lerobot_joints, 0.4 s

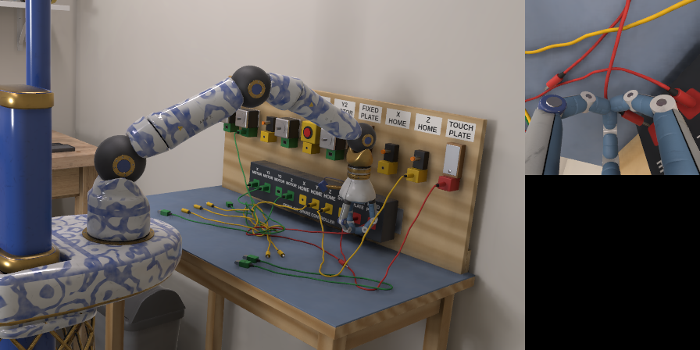R joints 22 53 1 64 1 59 -23, 628 -219 62, 6 0 -100, 100 2 6, 1, tips 0 -11 131, 7 0 134, -7 0 134. Torso joints 577. Base. Camera -686 -1271 582, 66 72 -23, 74 -66 7
{"j1.pos": 22.0, "j2.pos": 53.0, "j3.pos": 0.8, "j4.pos": 64.5, "j5.pos": 0.8, "j6.pos": 59.3, "j7.pos": -23.2, "grip.pos": 0, "thumb_x.pos": 0.0, "thumb_y.pos": -10.8, "thumb_z.pos": 130.9, "index_x.pos": 7.4, "index_y.pos": 0.2, "index_z.pos": 134.4, "middle_x.pos": -6.6, "middle_y.pos": 0.1, "middle_z.pos": 134.3, "t1.pos": 577.0, "forward.pos": 0.0, "left.pos": 0.0, "turn_left.pos": 0.0}

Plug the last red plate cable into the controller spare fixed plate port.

{"j1.pos": 21.5, "j2.pos": 54.7, "j3.pos": 0.7, "j4.pos": 60.7, "j5.pos": 0.8, "j6.pos": 61.4, "j7.pos": -22.7, "grip.pos": 0, "thumb_x.pos": 0.0, "thumb_y.pos": -10.1, "thumb_z.pos": 130.0, "index_x.pos": -3.0, "index_y.pos": -1.8, "index_z.pos": 127.9, "middle_x.pos": 2.3, "middle_y.pos": -1.1, "middle_z.pos": 128.6, "t1.pos": 577.0, "forward.pos": 0.0, "left.pos": 0.2, "turn_left.pos": 0.0}
